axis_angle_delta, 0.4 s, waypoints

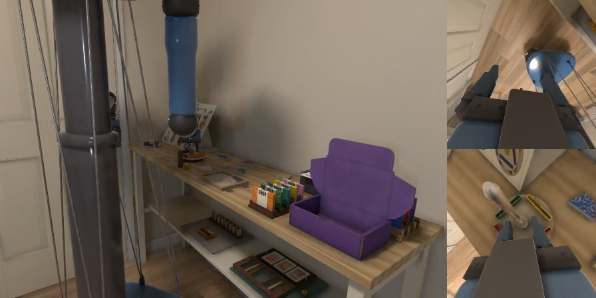R 508 -12 903, 56 27 -78, 43 -90 0, 42. L 343 360 922, 0 0 -100, -10 -99 0, 94. Base. Camera -772 -723 1253, 90 38 -23, 39 -92 2

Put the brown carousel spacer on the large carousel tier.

right position: -5.5 -1.0 3.9; rotation: -0.35 0.63 0.70 4.8
left position: 0.0 0.0 0.0
base: 0.0 0.0 0.0
